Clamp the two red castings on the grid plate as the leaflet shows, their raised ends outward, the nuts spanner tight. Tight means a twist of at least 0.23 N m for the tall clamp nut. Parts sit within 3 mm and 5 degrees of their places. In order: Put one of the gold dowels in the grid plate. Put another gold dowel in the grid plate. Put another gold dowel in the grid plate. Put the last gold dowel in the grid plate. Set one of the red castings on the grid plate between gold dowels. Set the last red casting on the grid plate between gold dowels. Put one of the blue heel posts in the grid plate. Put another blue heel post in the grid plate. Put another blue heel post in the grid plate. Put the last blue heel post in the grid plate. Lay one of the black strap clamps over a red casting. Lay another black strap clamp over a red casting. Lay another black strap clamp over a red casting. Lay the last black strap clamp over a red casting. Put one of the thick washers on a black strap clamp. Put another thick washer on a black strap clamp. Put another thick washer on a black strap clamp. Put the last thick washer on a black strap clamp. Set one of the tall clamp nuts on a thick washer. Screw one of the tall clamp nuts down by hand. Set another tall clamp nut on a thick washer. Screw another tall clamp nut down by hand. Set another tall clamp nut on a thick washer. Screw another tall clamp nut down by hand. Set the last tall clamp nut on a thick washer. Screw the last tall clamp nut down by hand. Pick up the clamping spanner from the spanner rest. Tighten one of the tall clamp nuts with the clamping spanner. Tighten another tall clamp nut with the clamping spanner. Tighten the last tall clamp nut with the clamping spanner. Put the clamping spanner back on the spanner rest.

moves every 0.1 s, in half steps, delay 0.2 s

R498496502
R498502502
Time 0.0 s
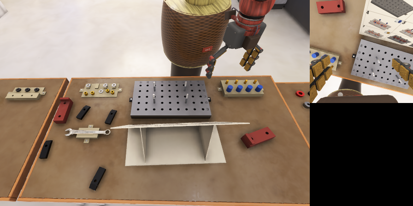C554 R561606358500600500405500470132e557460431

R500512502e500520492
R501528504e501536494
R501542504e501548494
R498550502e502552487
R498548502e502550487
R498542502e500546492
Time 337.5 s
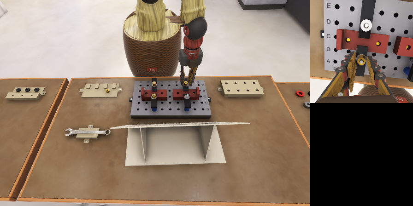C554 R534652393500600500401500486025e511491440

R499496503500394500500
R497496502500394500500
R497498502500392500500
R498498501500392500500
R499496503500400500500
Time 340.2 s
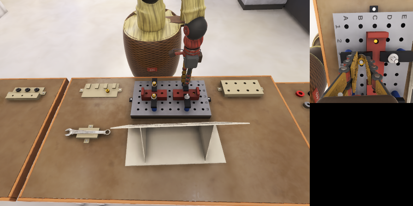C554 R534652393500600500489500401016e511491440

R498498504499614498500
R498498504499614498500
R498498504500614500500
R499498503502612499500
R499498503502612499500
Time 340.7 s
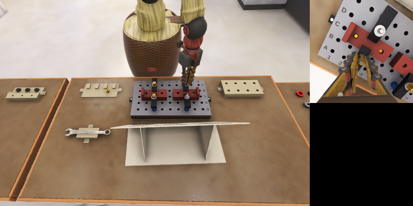C554 R534652393500600500410500456016e511491440

R499498503499614498500
R499498503499610498500
R499498503500584500500
R499498503500556500500
R499498503500540500500
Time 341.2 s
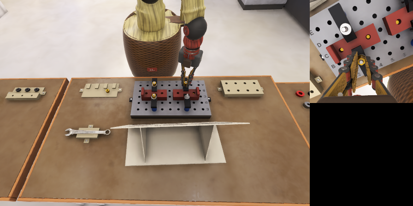C554 R534652393500600500410500543016e511491440

R499498503499538498500
R499498503499538498500
R499498503500542500500
R499498503500566500500
R499498503499586498500
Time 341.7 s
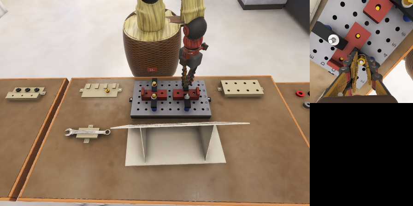C554 R534652393500600500443500582016e511491440

R499498503499566498500
hold
hold
R501498502500500500500
hold
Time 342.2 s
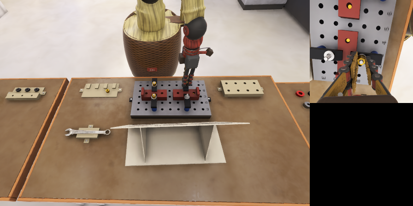C554 R534652393500600500489500599016e511491440

hold
R501498502501526497500
R501498502499554498500
R501498502500570500500
R501498502500566500500
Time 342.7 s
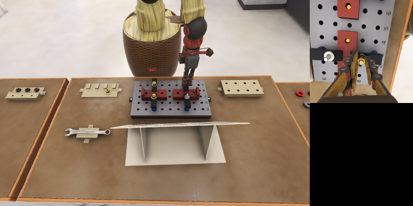C554 R534652393500600500495500600016e511491440

R501498502499542498500
R498496501500476500500
R498496501500464500500
hold
hold
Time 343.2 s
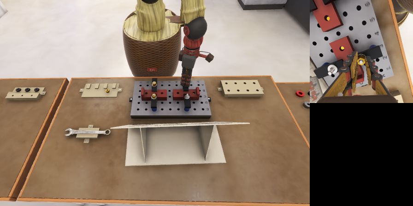C554 R534652393499600500529500596016e512491440

hold
R499496503499498498510
R499496503499498498509
hold
R499496503500500500500
hold
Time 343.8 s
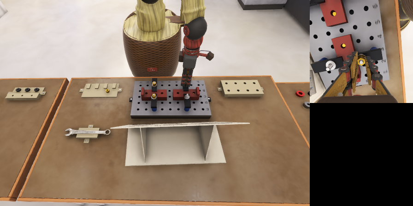C554 R534652393500600500521500598016e511491440

hold
R496486500
R493464500
R470450504500482500500
R432452507500454500500
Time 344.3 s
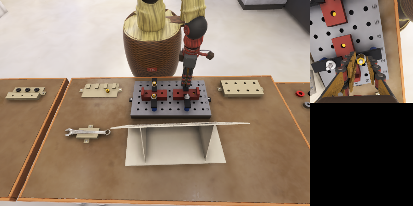C554 R534651393499600500521500598025e511491440

R399468510500430500500
R382484509500420500500
R378496509501416502500
R378500509501416502500
R376498510499416503500
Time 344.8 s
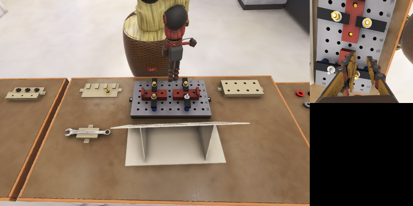C554 R516643394501600500479500598025e500485449

R374498511499416503500
R374498511500416504500
R374500511500416504500
R376500510500416504500
R376500510500416504500
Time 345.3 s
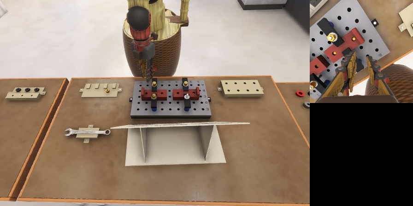C554 R485643396502600500418501558025e488484450

R376500510500416504500
R373500509499416503500
R376506510499416503500
R378516509500416504500
R394538509500418504500
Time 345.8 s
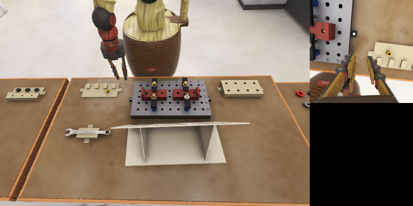C554 R450643397502600499402502480025e475485449

R418560506500422504500
R447574505500432504500
R472572503499442503500
R490560503499460503500
R497544502499480503500
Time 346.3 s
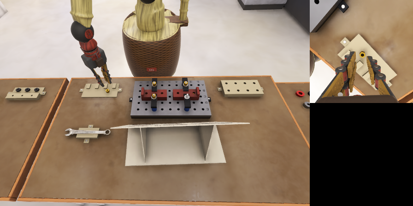C554 R429657399502600500436501423025e459494441

R501526502
hold
hold
hold
R501498502
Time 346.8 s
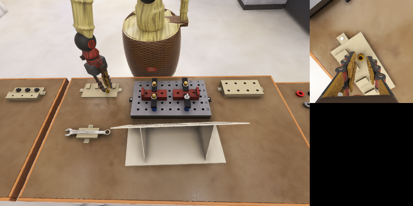C554 R428665399501600500447501415025e454501435

hold
R504500502
hold
hold
R503496501
hold
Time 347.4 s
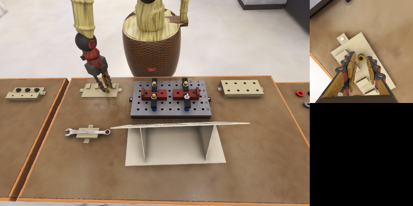C554 R428666399501600500447501415025e454501434

R501498502
R501508502499498503500
R502516503
R504518502
R502514503
hold
R501500502
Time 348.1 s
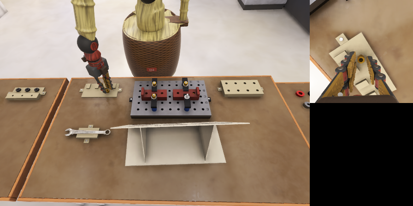C554 R428669399500600500447500415025e453503433

hold
hold
R502496503500500500486
hold
hold
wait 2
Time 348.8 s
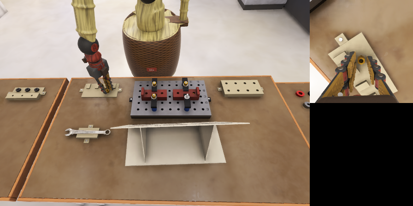C554 R428670399500600500447500415025e452503432

R503498501
hold
hold
R501498502500500500493
R501498502500500500504
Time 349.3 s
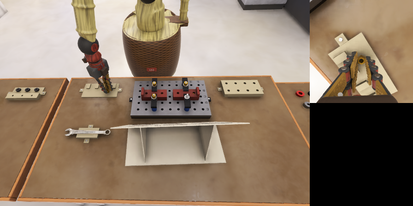C554 R428670399500600500447500415016e452503432

hold
hold
hold
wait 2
R501474502500498500500
R504446502500492500500
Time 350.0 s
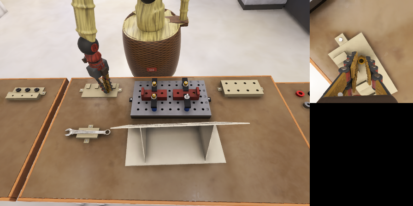C554 R428670399500600500447500415016e452504432

R512412500500476500500
R525394499500460500500
R548392491500448500500
R573406483502444499500
R598438477502444499500
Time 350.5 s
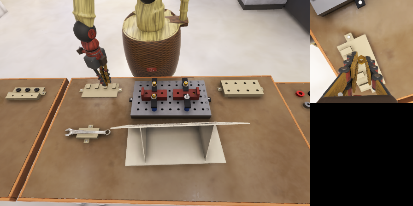C554 R431652399499600499465499406016e460493441

R613466471502444499500
R623486469501444497500
R625492468501442497500
R626496470500442496500
R625496473500444496500
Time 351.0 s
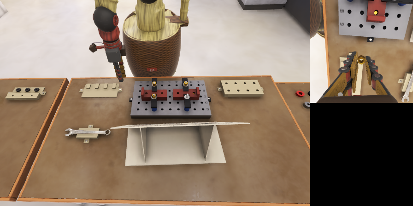C554 R457641392498600501514501401016e477485448

R624494471500444496500
R624494471500442496500
R625496468500442496500
R623496469500444496500
R623496469500444496500
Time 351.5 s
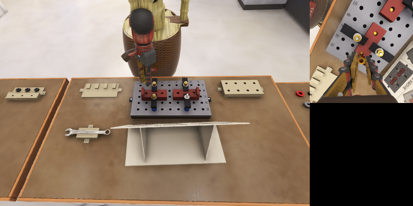C554 R489640384498600501560502420016e489485445

R623496472500444496500
R618498472500446496500
R609500473500450496500
R592506479501458497500
R572512484499466498500
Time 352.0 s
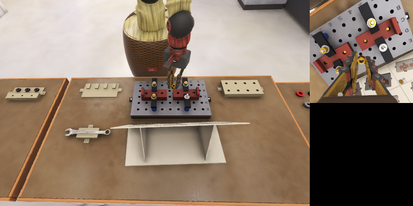C554 R520640377499600501590501457016e502487440

R545520490499478498500
R523522496
R507514500
hold
R501496502499500498500
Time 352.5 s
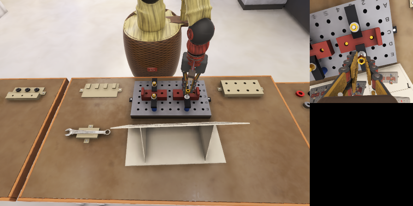C554 R534644373499600501597501477016e510491434

hold
hold
R498498501
hold
R497496502
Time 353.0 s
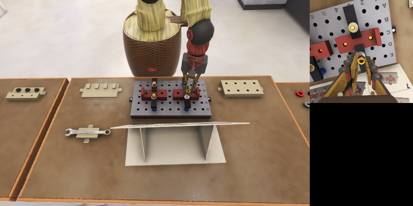C554 R534645373500600500597500477016e510492433

R494496501
hold
R497496502
hold
hold
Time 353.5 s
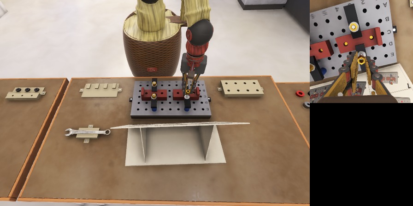C554 R534645373500600500597500477016e510492433

R499500503
R498504501
R498508501
R498508501
R499508503
R499506503
R498506504
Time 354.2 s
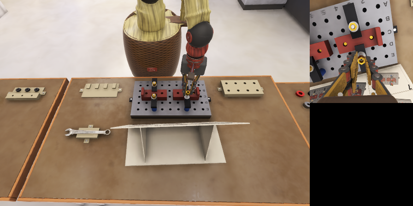C554 R534647373500600500597500477016e510493432

R497508502
R497508502
R498508501
R499506503
hold
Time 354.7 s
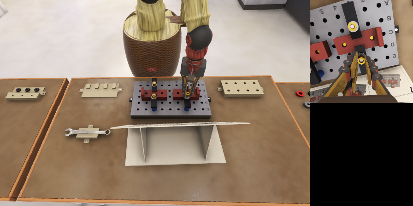C554 R534649373500600500597500477016e511494430

hold
R499498503500542500500
R499498503500586500500
R499498503499608498500
R499498503499610498500
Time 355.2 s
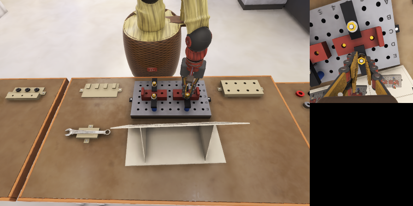C554 R534651373500600500595500467016e511495430

R499498503500610500500
R499498503500608500500
R499498503499608498500
R499498503499610498500
R499498503499610498500
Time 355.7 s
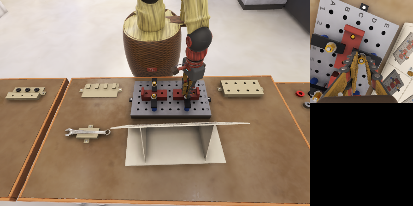C554 R534651373500600500528500404016e511495430

R499498503500608500500
R499498503499608498500
R499498503499610498500
R499498503499610498500
R499498503500608500500
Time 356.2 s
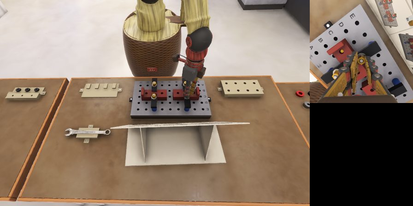C554 R534651373499600500445500417016e511495430

R499498503499608498500
R499498503499608498500
R499498503499610498500
R499498503499610498500
R499498503499608498500
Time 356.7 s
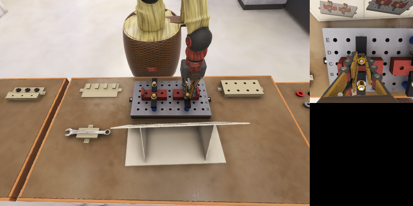C554 R534651373500600500400500508016e511495430

R499498503499608498500
R499498503499608498500
R499498503499610498500
R499498503499610498500
R499498503499608498500
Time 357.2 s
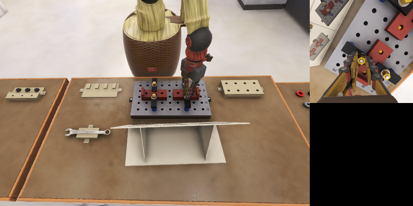C554 R534651373500600500450499587016e511495430

R499498503499608498500
R499498503499610498500
R499498503499610498500
R499498503500602500510
R499498503500566500509
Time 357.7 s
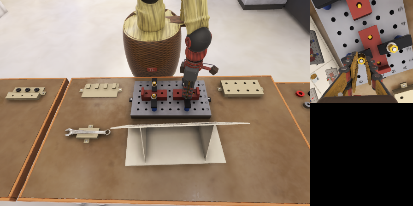C554 R534651373500600501543499590016e511495429

hold
hold
hold
hold
hold
